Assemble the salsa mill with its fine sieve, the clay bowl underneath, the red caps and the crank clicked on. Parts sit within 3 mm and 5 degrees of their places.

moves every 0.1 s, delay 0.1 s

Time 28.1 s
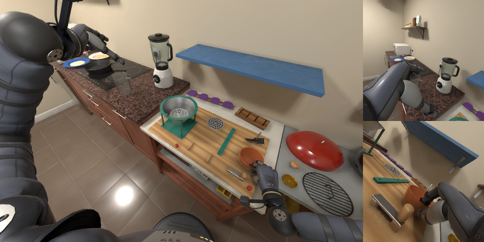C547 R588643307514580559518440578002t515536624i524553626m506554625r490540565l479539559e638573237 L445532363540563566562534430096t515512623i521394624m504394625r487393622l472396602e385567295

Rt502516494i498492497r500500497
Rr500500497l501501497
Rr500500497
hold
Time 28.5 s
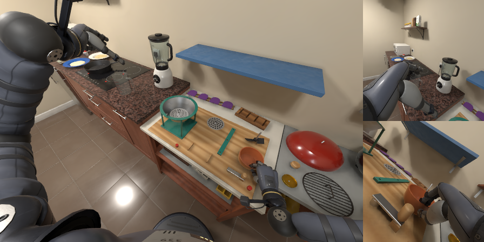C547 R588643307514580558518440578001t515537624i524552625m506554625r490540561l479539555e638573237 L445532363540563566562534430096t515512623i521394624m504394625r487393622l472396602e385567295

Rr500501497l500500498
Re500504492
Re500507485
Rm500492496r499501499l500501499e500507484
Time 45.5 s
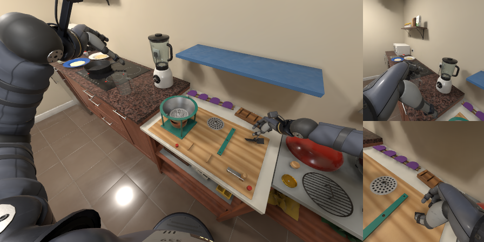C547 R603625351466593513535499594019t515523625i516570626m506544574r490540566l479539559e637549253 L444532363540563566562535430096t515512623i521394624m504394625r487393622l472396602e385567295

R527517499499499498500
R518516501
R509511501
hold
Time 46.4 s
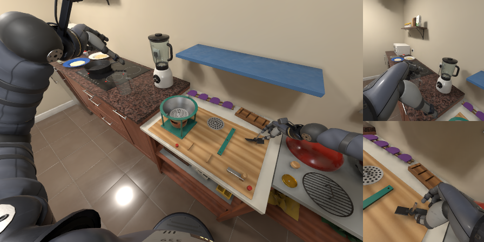C547 R616633350469594511533500594019t515523625i516570626m506544574r490540566l479539559e637551252 L445532363540563566562534430096t515512623i521394624m504394625r487393622l472396602e385567295

R493519503
R493520503
R493518503
R495516502500500499500
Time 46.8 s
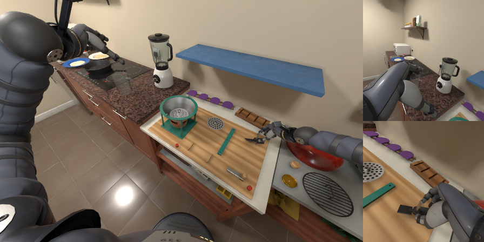C547 R614640351469594511533500594019t515523625i516570626m506544574r490540566l479539559e636554255 L445532363540563566562534430096t515512623i521394624m504394625r487393622l472396602e385567295

R497510501
hold
hold
Rt500503500i500498500
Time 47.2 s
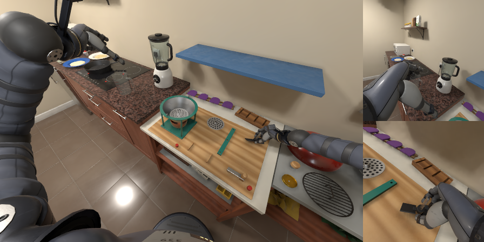C547 R612645352470595511533500594019t515523625i516570626m506544574r490540566l479539559e635557257 L445532363540563566562534430096t515512623i521394624m504394625r487393622l472396602e385567295

Rt500506500i500494500
Rt500506500
Rt500506500i500494500
Rt500503500i500494500
Rt500500499i500494500
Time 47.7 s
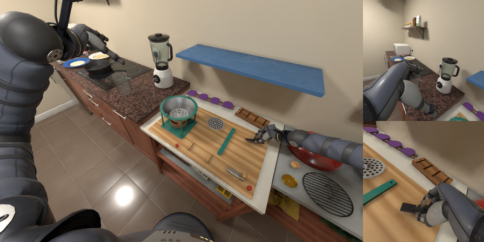C547 R612645352470595511533500594011t515529625i516564626m506544574r490540566l479539559e635557257 L445532363540563566562534430096t515512623i521394624m504394625r487393622l472396602e385567295

hold
Rt500508498i500494498
Rt501516496i501490496m500500497r500500497l500501498
Rt502521494i503486494l501500497
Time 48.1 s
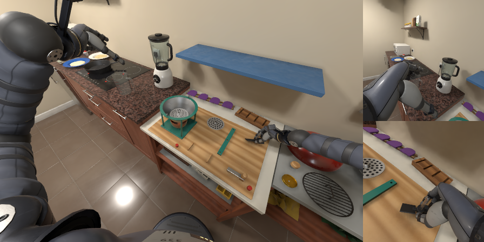C547 R612645352470595511533500594009t515528624i515560626m506544574r490540566l479539559e635557257 L445532363540563566562534430096t515512623i521394624m504394625r487393622l472396602e385567295

Rt502518495i503485495m500500497r500500497l501500497
Ri503484494m500500497r500500497l501501498
Rm500500497r500500497l500500498
Rm500500497r500500497l500500498
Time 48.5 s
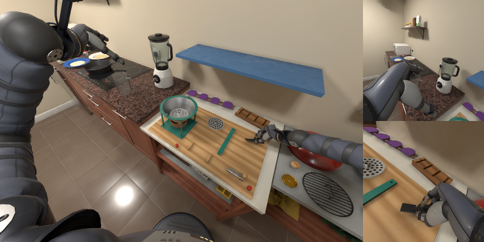C547 R612645352470595511533500594007t515531624i516561626m506544570r490540562l479540556e635557257 L445532363540563566562534430096t515512623i521394624m504394625r487393622l472396602e385567295

hold
Rm500500497r500501497l500501498
hold
R500498500m500500497l500501498
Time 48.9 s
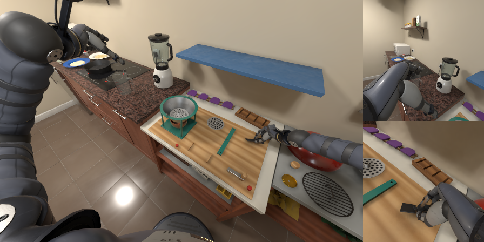C547 R612645352470595511533500594007t515531624i517561625m506544566r490541558l479540553e635557257 L445532363540563566562534430096t515512623i521394624m504394625r487393622l472396602e385567295

R500492500m500500497r499501498
R498484501
R493477502m500501498r500501499l500501499
R484472504
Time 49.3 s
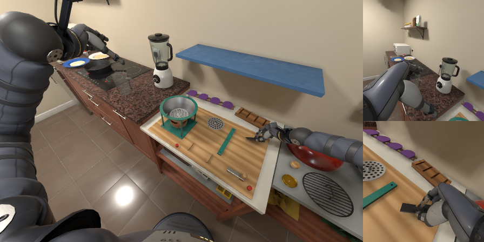C547 R612640352470595511533500594007t515531624i517561625m506544563r490542556l478541552e636556256 L445532363540563566562534430096t515512623i521394624m504394625r487393622l472396602e385567295

R471470508
R460470511
R455470512e492491518
R454470513e490488521
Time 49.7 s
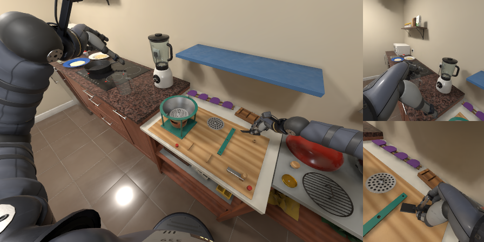C547 R598628356470595511533500594007t515531624i517561625m506545562r490542556l478542551e635553258 L445532363540563566562534430096t515512623i521394624m504394625r487393622l472396602e385567295

R454470513500501500500e488488523
R454472513e485489526
R454472513e483489527
R453473514e481487527
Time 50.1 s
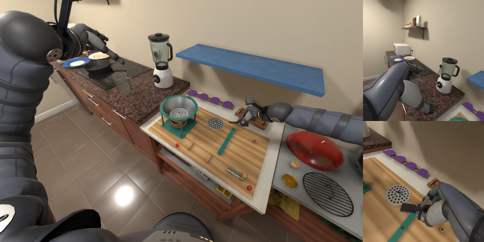C547 R579615361470595511534500594007t515531624i517561625m506545562r490542556l478542551e630547267 L445532363540563566562534430096t515512623i521394624m504394625r487393622l472396602e385567295

R452475513
R451475514
R451476514500501500500
R451478514e468487530
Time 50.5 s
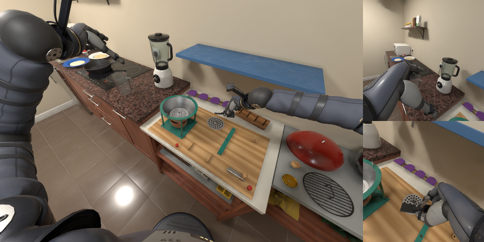C547 R558604367470595511535500594007t515531624i517561625m506545562r490542556l478542551e621542279 L445532363540563566562534430096t515512623i521394624m504394625r487393622l472396602e385566295

R450481515e465487529
R450484515t503517495r499501499e462490528
R449487515e459494527
R448490516501501500500e457497525
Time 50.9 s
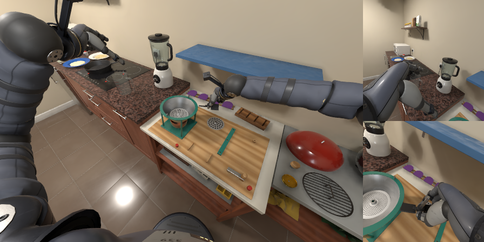C547 R537597373470595511535500594007t516531624i517561625m506545562r490543556l478542551e606538292 L445532363540563566562534430096t515512623i521394624m504394625r487393622l472396602e385567295

R448497516e453500524
R448505516
R451515516
R456525515
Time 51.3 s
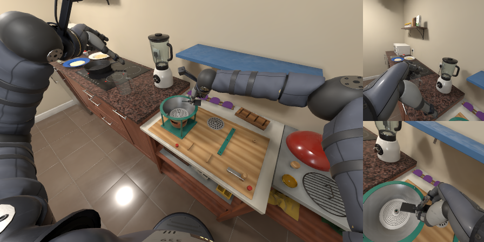C547 R515597380470595512536500593007t516531624i517561625m506545562r490543556l478542551e587538302 L445532363540563566562534430096t515512623i521394624m504394625r487393622l472396602e385567295

R466532512e462521511
R476535509501501500500e469519507
R486530506e480519504
R493521503e489515502
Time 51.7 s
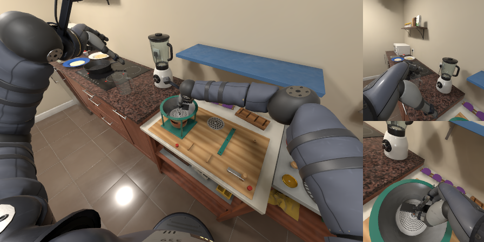C547 R501611385471595512537499593007t516531624i517561625m506545562r490543556l478542551e570547307 L445532363540563566562534430096t515512623i521394624m504394625r487393622l472396602e385567295

R498509501e495505501
R500502500500500500500e499501500
hold
hold
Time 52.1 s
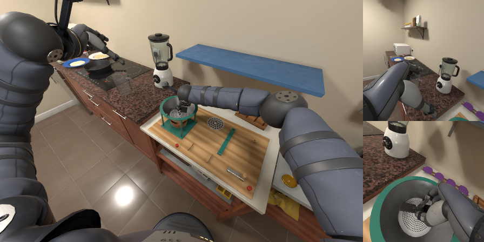C547 R499615386471595512537499593007t516531624i517561625m506545562r490543556l478542551e566550307 L445533363540563566562534430096t515512623i521394624m504394625r487393622l472396602e385567295

R502504500
R503508500499500499500
R503508500
R501505499
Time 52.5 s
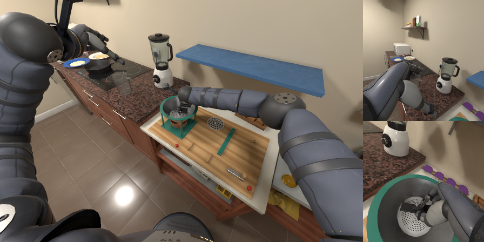C547 R500617386472595511537500593007t516531624i517561625m506545562r490543556l478542551e566552307 L445533363540563566562534430096t515512623i521394624m504394625r487393622l472396602e385567294

R500505499
R500506500
R500508500
R500509500
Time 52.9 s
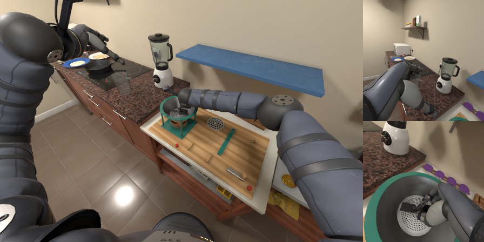C547 R500620386472595512537500593007t516531624i517561625m506545562r490543556l478542551e566553308 L445533363540563566562534430096t515512623i521394624m504394625r487393622l472396602e385567295

hold
hold
R500501499
hold
Rt502513496i501488496
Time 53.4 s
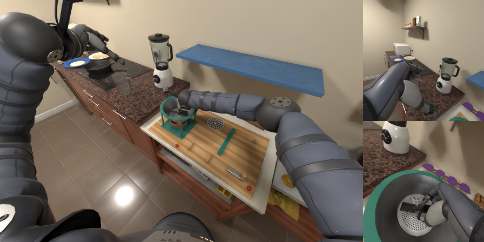C547 R500621386472595512537500593007t516531624i517561625m506545562r490543556l478542551e566555308 L445533363540563566562534430096t515512623i521394624m504394625r487393622l472396602e385567295

Rt500504499i500496499
Rt500499500i500501500
Rt499498500i500502500
Rt499497500i500503500
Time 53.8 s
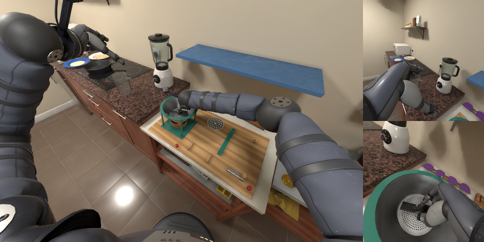C547 R500621386472595512537500593010t517529625i516562626m506545562r490543556l478542551e566555308 L445533363540563566562534430096t515512623i521394624m504394625r487393622l472396602e385567295

Rt500496500i500504500
Rt500494500i500507500m500499505r500498504l501498502
Rt499496500i499506500m500498507r500499504l501497503
Rm500498508r500498507l500499504
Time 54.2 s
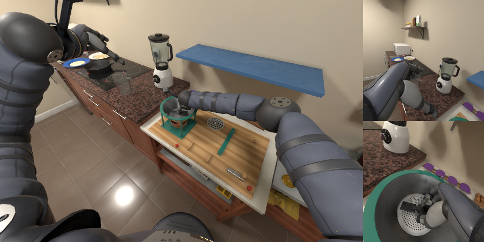C547 R500622386472595511537500593018t516524625i516568626m506544565r490542558l478540552e566555308 L445533363540563566562534430096t515512623i521394624m504394625r487393622l472396602e385567295

Rt499500500m500500506l500499503
R500498500m500501504r500500504
R502491499m500500502r500500502l501500502
R503483499m500500502r500500502l501500502
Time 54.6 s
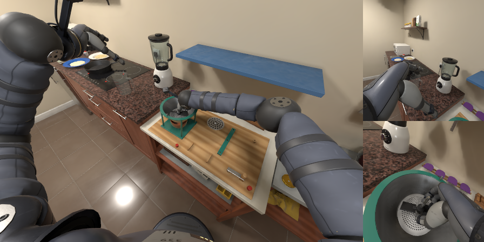C547 R500621386472595511537500593019t515523625i515571626m506543572r490541564l478539556e566555307 L445533363540563566562534430096t515512623i521394624m504394625r487393622l472396602e385567294

R504479499r500500502
R503481498l500500502
R502489499
R500497500
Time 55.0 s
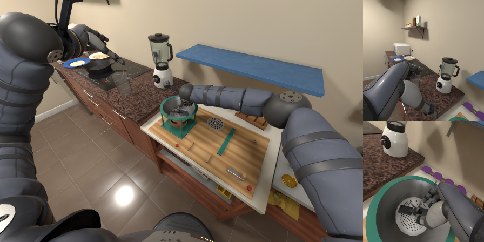C547 R502613385472595512537500593019t515523625i515571626m506543574r490541566l478539558e568551307 L445532363540563566562534430096t515512623i521394624m504394625r487393622l472396602e385567295

R500500500
hold
hold
Rt500496501i500505501
Rt500486502i499516502
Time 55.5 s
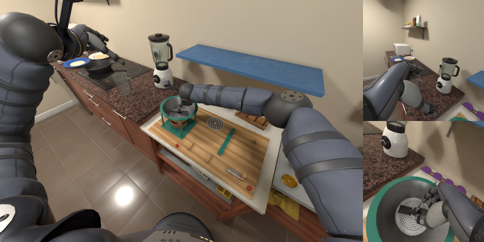C547 R502613385472595512537500593020t515523625i515571626m506543574r490541566l478539559e569550307 L445533363540563566562534430096t515512623i521394624m504394625r487393622l472396602e385567295

Rt500474501i500527500
Rt500471498i500527497
R500500500t500480496i501517496
hold
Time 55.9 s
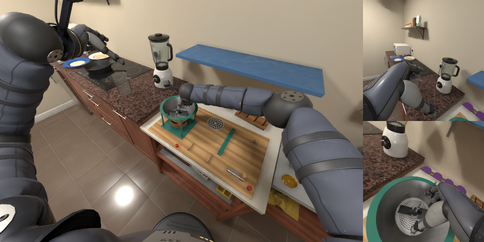C547 R502613385472595512537500593063t515494625i515601625m506543574r490541566l478539559e569550307 L445533363540563566562534430096t515512623i521394624m504394625r487393622l472396602e385567295

hold
hold
hold
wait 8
R507495496500496499500t500512501i499494500
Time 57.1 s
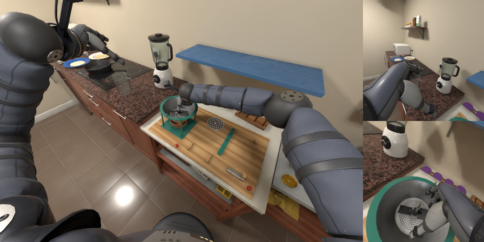C547 R502613385472595511537500593069t515488623i515601625m506543574r490541566l478539559e569550307 L445533363540563566562534430096t515512623i521394624m504394625r487393622l472396602e385567295

R515491491500492498500t500516500i499489500
R525487487500488497500t500515497
R532486483501485496500t500511491i500496498
R537489481501483496500t501512484i501492487
